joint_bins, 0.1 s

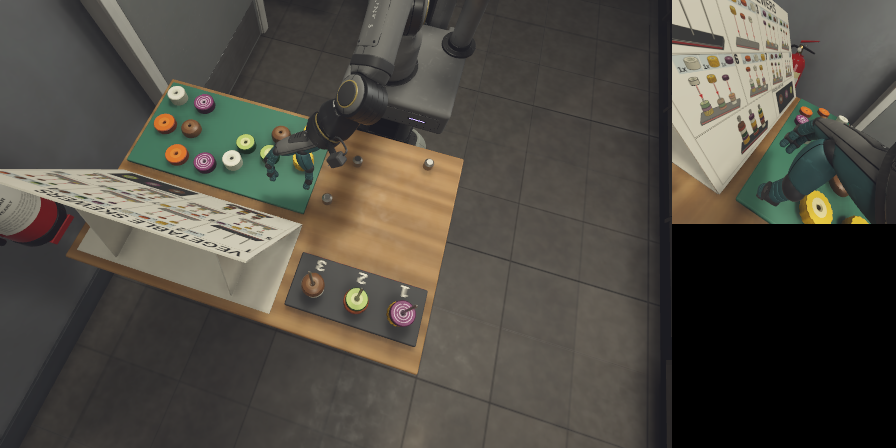R joints -14 10 -13 113 -51 47 131, 505 -93 91, 39 1 -92, 2 -100 0, 54, tips 13 6 104, 17 72 105, 4 73 105. Torso joints 447. Base. Camera 771 81 690, -33 -10 -94, -32 95 1

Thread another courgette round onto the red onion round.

129 130 126 127 130 134 136 172 128 128 128 128 128 128 128 128 128 128 128 128 128
